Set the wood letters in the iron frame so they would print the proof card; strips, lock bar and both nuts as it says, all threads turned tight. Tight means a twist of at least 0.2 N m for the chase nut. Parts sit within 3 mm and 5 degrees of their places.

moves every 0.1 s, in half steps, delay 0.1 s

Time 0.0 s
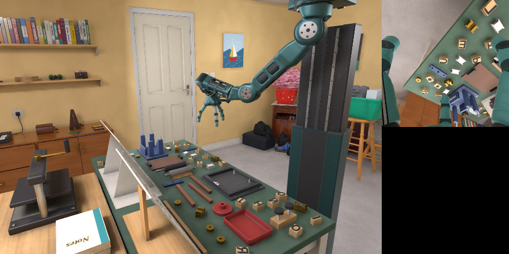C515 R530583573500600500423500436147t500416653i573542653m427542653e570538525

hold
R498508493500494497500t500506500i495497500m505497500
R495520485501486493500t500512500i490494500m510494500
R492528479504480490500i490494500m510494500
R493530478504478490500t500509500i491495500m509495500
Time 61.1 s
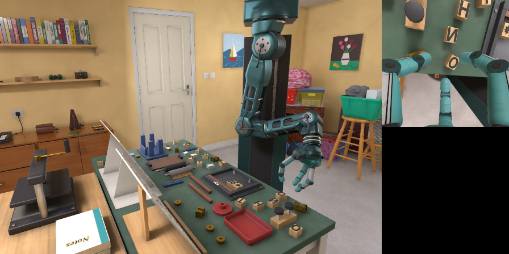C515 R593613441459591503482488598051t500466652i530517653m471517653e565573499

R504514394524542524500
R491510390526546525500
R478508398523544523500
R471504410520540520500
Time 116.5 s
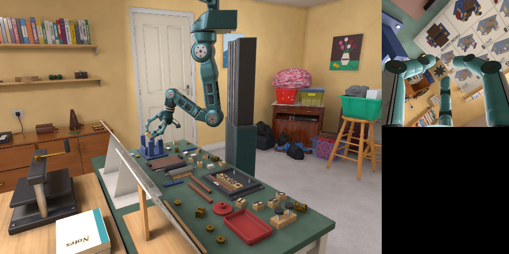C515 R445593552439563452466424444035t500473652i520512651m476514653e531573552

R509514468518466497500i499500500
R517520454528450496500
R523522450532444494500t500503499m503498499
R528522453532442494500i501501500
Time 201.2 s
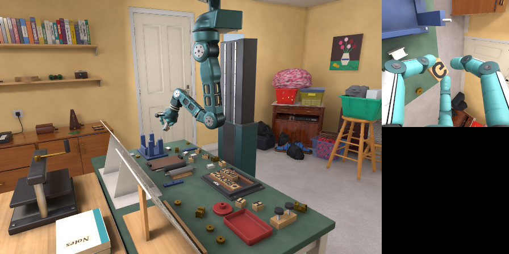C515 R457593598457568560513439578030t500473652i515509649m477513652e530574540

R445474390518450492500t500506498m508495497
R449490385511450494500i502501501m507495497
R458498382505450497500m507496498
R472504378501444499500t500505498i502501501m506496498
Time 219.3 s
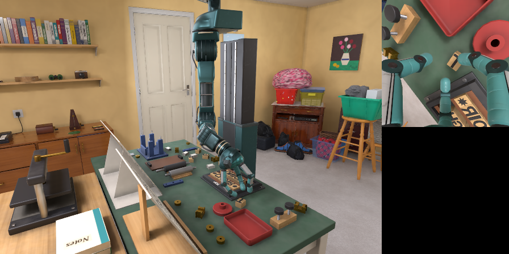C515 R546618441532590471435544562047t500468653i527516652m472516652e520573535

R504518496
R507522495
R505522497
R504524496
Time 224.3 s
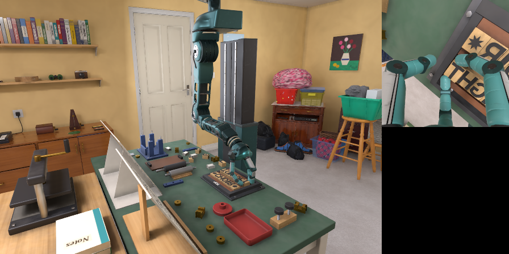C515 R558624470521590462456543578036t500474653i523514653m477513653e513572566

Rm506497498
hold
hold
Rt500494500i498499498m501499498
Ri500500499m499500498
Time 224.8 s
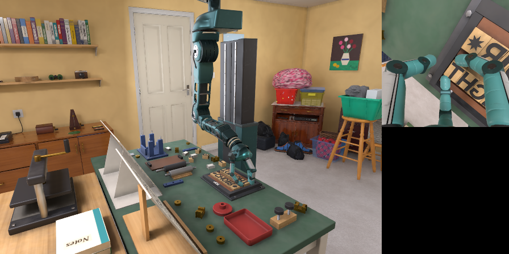C515 R558625470521590462456543578036t500474653i523513652m477513653e513572566

Ri501500499m499501498
Ri501501499m498501499
Ri502501500
Ri502501500m498501500
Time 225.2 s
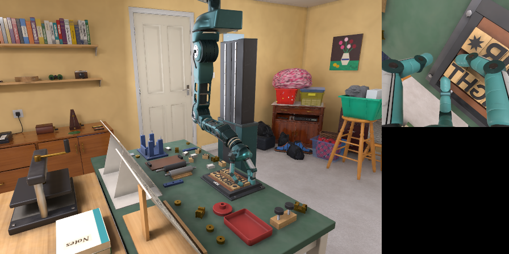C515 R558625470521590462456543578042t500468653i524514652m475514651e513572566

Ri503502501m498501501
Rm498501501
Ri504502501m498501502
Rm497502502
Ri504502501
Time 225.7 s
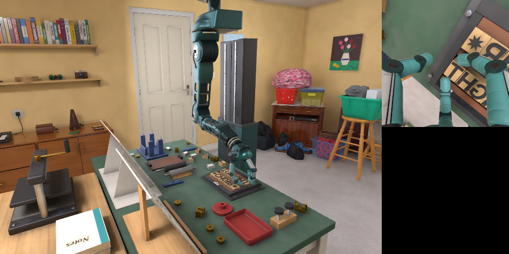C515 R558625470521590462456543578044t500468653i526515652m474515652e513572566

R500490500i504502501
R500468500m496502501
R501456501502494504500t500502499i499500500m502499499
R502464507504484514500t500506498i492495498m508495497
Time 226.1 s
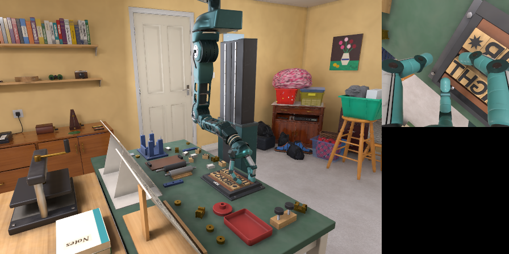C515 R558619470521591463454542578048t500469653i529517652m471517653e513572566

R502476513506474524500t500502500i496498500m503498500
R503484518506464532500t500504499i495497498m505497498
R501490523508456536500t500498501i501501501m498501501
R500496524509454538500
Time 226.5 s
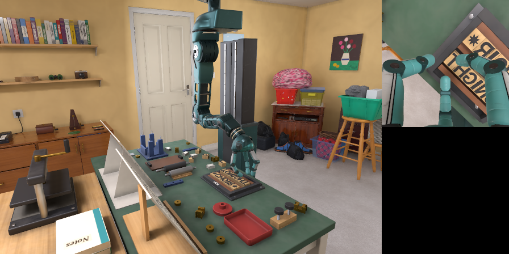C515 R558616474509595471429526565037t500473652i524514651m477513651e514573562

R499498526509454538500t500498501
R499498526509452538500
R496500526511452536500
R496500526510452533500
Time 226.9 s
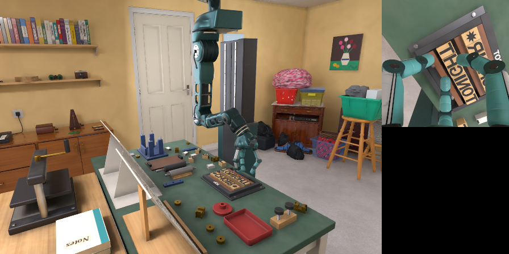C515 R557616480491597477407500537041t500471652i525514652m475514652e516574557

R496500526510452533500
R496500526512452535500
R494500524512452535500
R494500524513452533500
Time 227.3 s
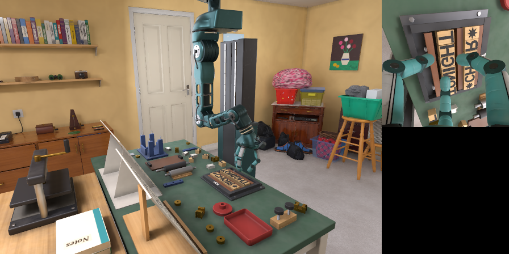C515 R556615484476595478403477506041t500471653i525514652m475515652e518574553

R494504524513452533500
R496510526513452533500
R496512523513458530500
R495514517513468525500
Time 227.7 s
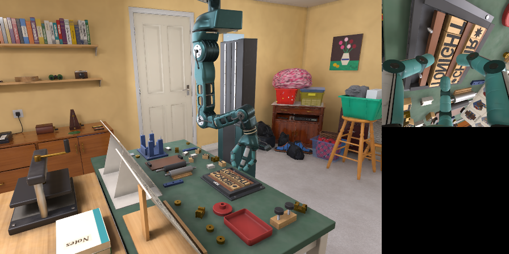C515 R554617490461588475418454466041t500471653i525514652m475515652e521574548

R496512510509480516500
R499506504505490507500
hold
hold
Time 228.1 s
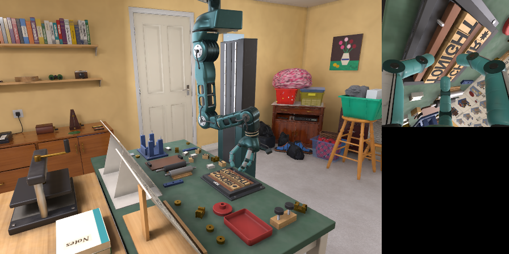C515 R553618491457586475425450456041t500471653i525514652m475515652e522574546

R500514500
R500528500
R499534501
R500530500
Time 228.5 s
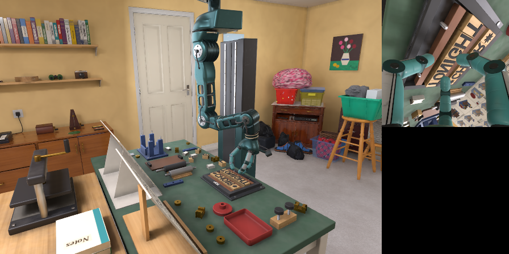C515 R553622491456586475425450457041t500471653i525514652m475515652e522574547

R496518496
R490506494
R485500492
R484500491
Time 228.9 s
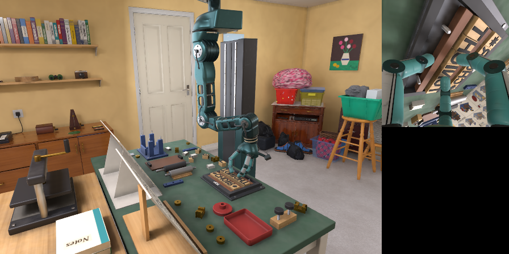C515 R552625490457587475425450457041t500471653i525514652m475515652e521574547

R487500494
R491500495
R491500495
R493500496
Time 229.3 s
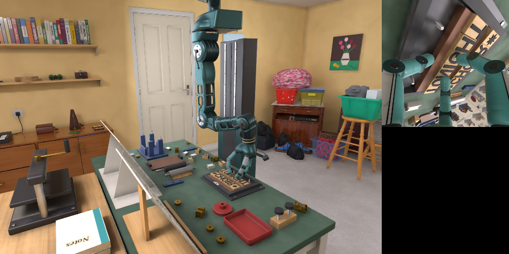C515 R550625489457587475425450457041t500471653i525514652m475515652e521574548

R501500501
R509498505
R509498505
hold
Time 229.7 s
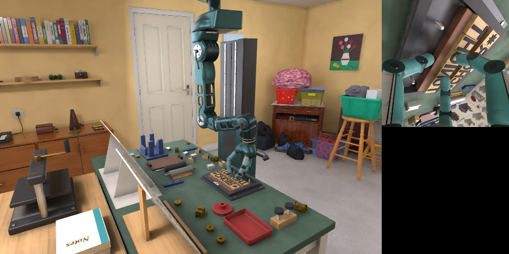C515 R550625490457586475425450457041t500470653i525515652m475515652e521574548

hold
hold
R499476499504500496500
R499458499508500488500
R499466499512500481500
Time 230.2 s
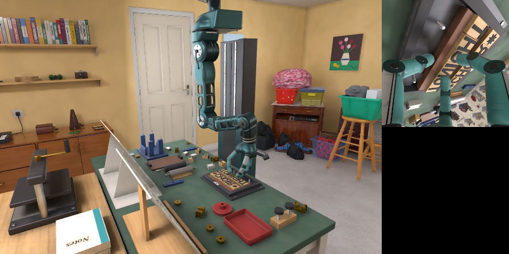C515 R550622490459588476424452456041t500470653i525515652m475515652e521574547

R499486499513500477500
R497496497514500475500
R496498499516500476500
R497500497516500476500
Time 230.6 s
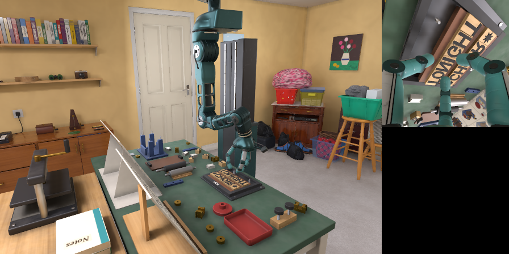C515 R550619490473595484418468452041t500470653i525515652m475515652e521574547

R499500499513500477500
R499498499509502484500
hold
R500500500
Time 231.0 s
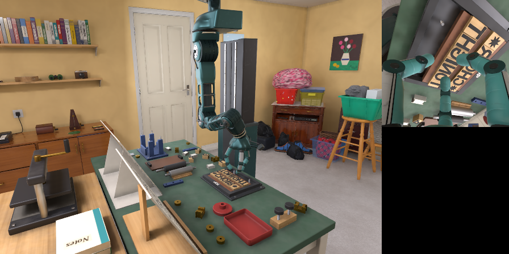C515 R550619490488599493414486451041t500470653i525515652m475515652e521574546

hold
hold
Rt500492503i507504503m493504503
Rt500476505i521512505m478513505
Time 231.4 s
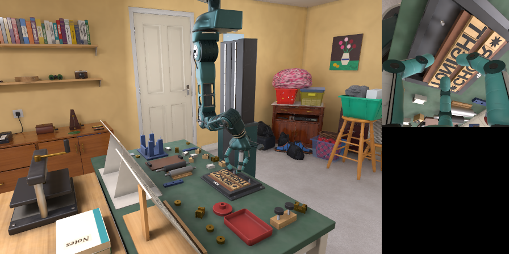C515 R550619490488599493414486451042t500470653i525515652m475515652e521574546

Rt500460503i534519503m464521503
Rt500456498i540523498m463521499
Ri530518495m473516496
Rt500483496m483510495
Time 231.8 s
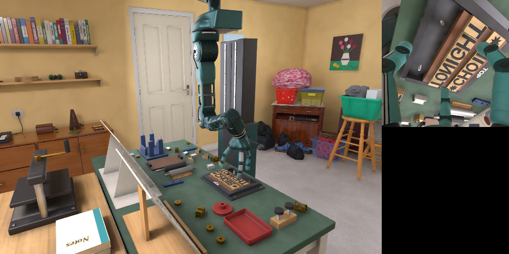C515 R550619490488599493414486451126t500427656i562536656m439535656e521574546

Rt500493497m492505497
Rt500495498
Rt500497499
Rt500499500
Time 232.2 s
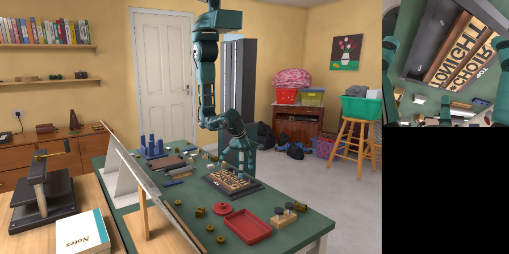C515 R550619490488599493414486451147t500415652i572542653m427542652e521574546

Rt500507500i498499500m503499500
Rt500513500i493496500m507496500
Rt500513500i490494500m510494500
Rt500510500i490494500m510494500
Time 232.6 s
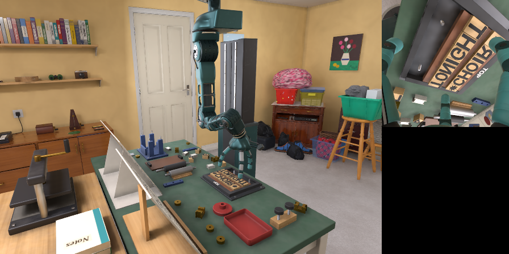C515 R550619490488599493414486451134t500426652i566538653m434538653e521574546

Rt500506500i490494500m510494500
Rt500505500i490494500m510494500
Rt500504500i490494500m510494500
Rt500506500i490494500m510494500
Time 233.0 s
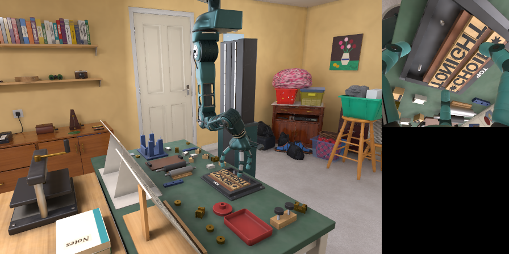C515 R550619490488599493414486451113t500433653i556532653m445532653e521574546

Rt500507500i490494500m510494500
Rt500508500i490494500m510494500
Rt500508500i490494499m510494499
Rt500509500i490494495m510494495
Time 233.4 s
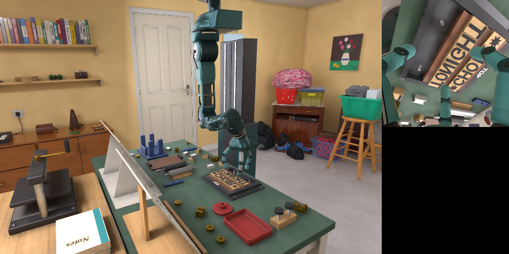C515 R550619490488599493414486451090t500441653i544525653m456525653e521574546

Rt500509500i490494491m510494491
Rt500508500i496497495m505497495
Rt500511496i497498495m503498495
Rt500512492
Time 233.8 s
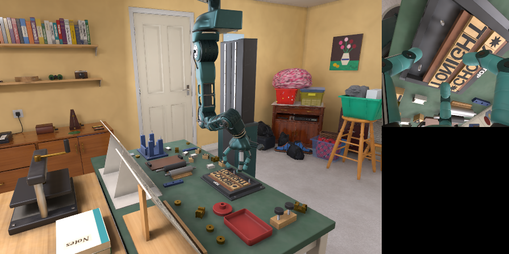C515 R550619490488599493414486451067t500451652i534519646m467519645e521574546

Rt500502500i497498498m503498498
Rt500504503i493496497m507496497
R494500500499498501500t500502497i500500499m499500500
R472498502489496506500t500506496i498499500m501499500
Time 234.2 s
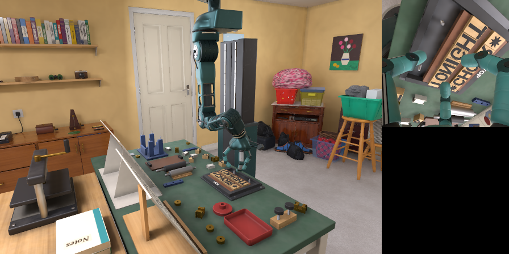C515 R550619490488599493414486450053t500460650i529516642m472516642e521574546

R441496504479494511500t500508495i495497499m504497499
R407492506471490517500t500500497i503501501m498501500
R383490506469486523500t500499497
R371490506472482529500m495503501
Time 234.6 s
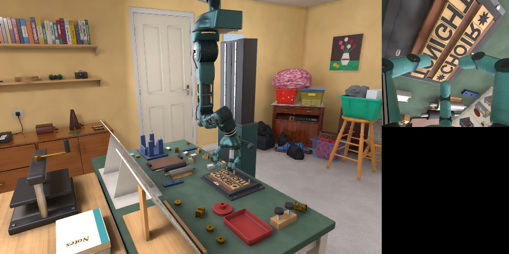C515 R532617490478594474421467449053t500464644i530517643m470517643e518574559

R370490505476480533500
R371490503485478535500
R371492503492476536500
R370494508501476535500
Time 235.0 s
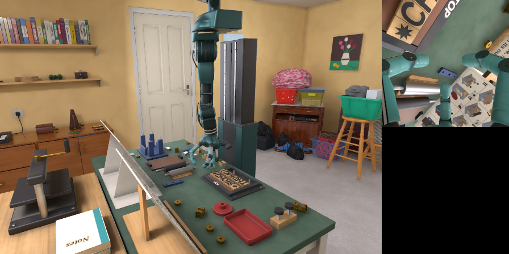C515 R508615491465584459437447444057t500463643i532519643m468518643e521572568

R369494512506478535500
R369494520513478533500
R374490527519478530500
R386486541523478523500
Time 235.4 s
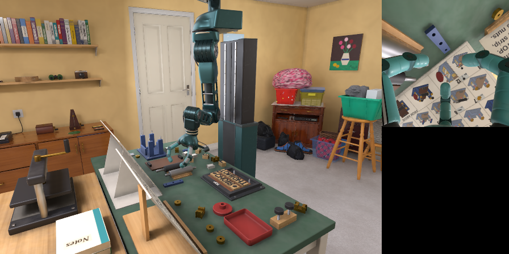C515 R480614494454578457461439431057t500463643i532519643m468519643e528572566

R397484556525478517500
R406480569525478511500
R414474579524478506500
R417472587524478503500
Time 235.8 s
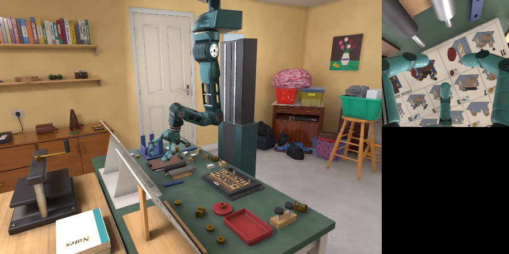C515 R458609509455581462481450415057t500463643i532519643m468519643e529574556

R417472590524476503500
R418474593527474503500
R415476596530474500500
R414482600532472494500
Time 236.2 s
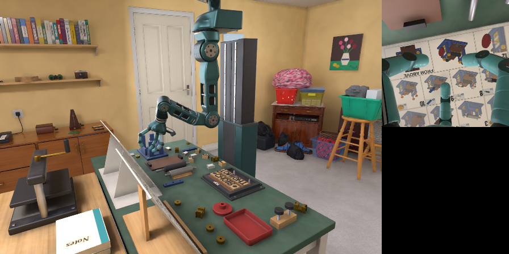C515 R441604529461587469499466406057t500463643i532519643m468519643e520574549

R415490601532474491500
R417506603528476490500
R418520601523478489500
R415534593522480487500
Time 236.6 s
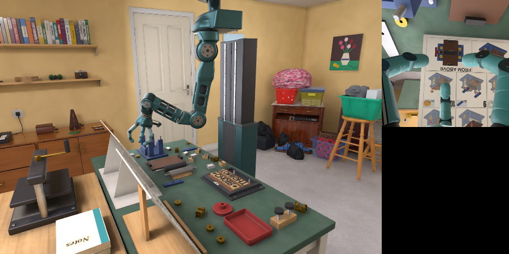C515 R424605551474594481515484402057t500463643i532519643m468519643e503573548

R407546581526480486500
R399554563525478484500
R398556546522478485500
R408556531517478483500
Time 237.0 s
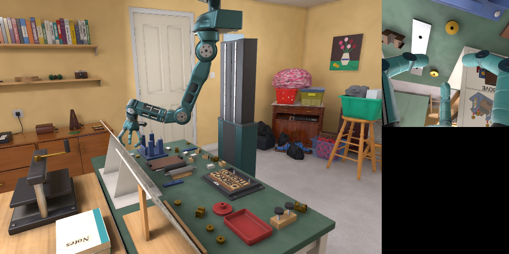C515 R405616565488599493529497404057t500463643i532519643m468519643e483566550

R423552520515478484500
R444540512509480487500
R463528505505484491500
R480514501504490496500
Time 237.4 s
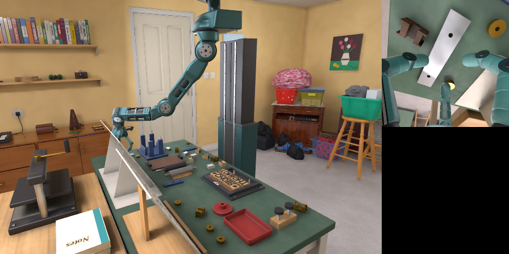C515 R393626569500600499542499409057t500463643i532519643m468519643e466555551

R493504499
hold
hold
hold
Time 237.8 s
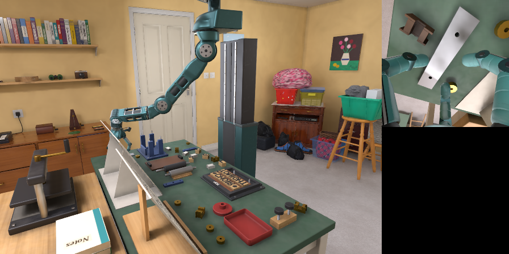C515 R392626569500600500544500410057t500463643i532519643m468519643e464554551

R500516497
R498532496500498500500
R498532496
R499524499
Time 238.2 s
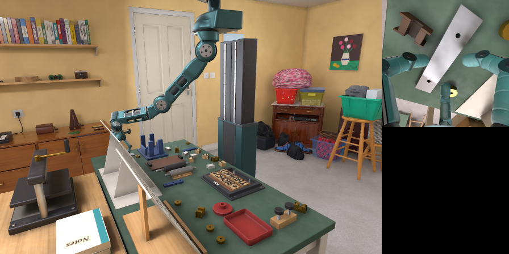C515 R392630568500600500544500410057t500463643i532519643m468519643e463553550

R500518500
R501514501t500502498i498499497m502499497
R501512501i498499499m502499499
R500510500t500505497i494497498m506497498
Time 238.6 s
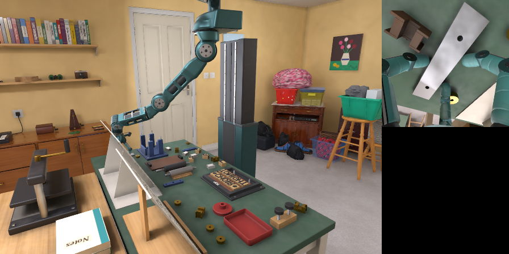C515 R392634569500600500544500410054t500465642i531518642m469518641e460550551

R501510499t500507497i491495497m509495497
R501510499t500509497i488493496m512493496
Rt500508497
R501508499t500508496i492496496m508496496
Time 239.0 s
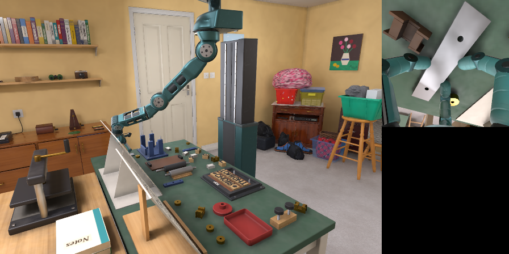C515 R392635569500600500544501410044t500466640i525514640m475514640e459549551

hold
Rt500508498i497498498m503498498
Rt500507498i498499499m502499499
Rt500509498i497498499m503497499
Ri496497498m504497498
Ri496497498m504497498
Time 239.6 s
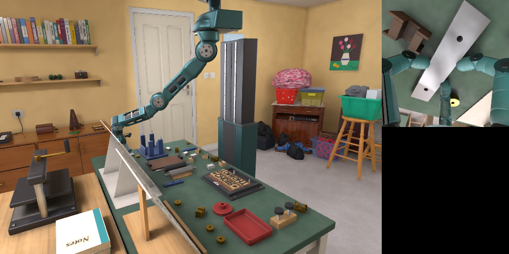C515 R392635569500600500544501410042t500466639i524514639m476514639e459549550

Ri496497498m504496498
Ri496496498m504496498
Ri496496498m504496498
R501502499i497496498m504496498
R501480499i497496498m503496498
R500456497499500499500i497496498m503496498
R494436492496502499500t500510496i497496498m503496498
R488426484491506498500i497496499m503495498
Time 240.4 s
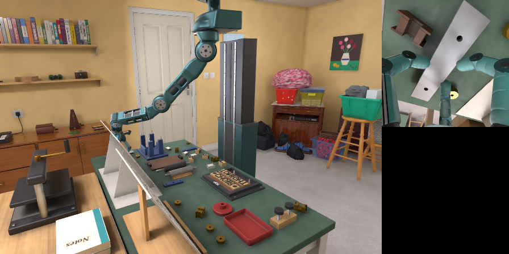C515 R391627568500600499544499410042t500466640i524514639m476514639e463553550

R483410471486508495500i497495499m503495498
R476392460483508493500i497495498m503495498
R473382452478508494500i497495498m503495498
R474382448477510496500t500509497i495497497m505497497
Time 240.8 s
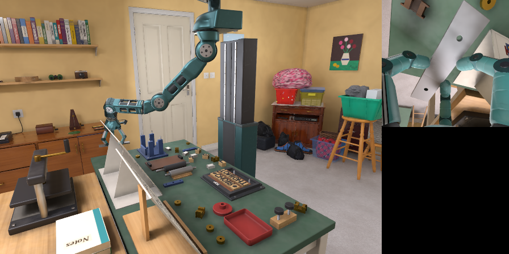C515 R388609561503599489539489409042t500466640i524514639m476514639e460550550

R476382446479510497500
R476382446480508498500
R476382446479506500500
R477386445477506501500
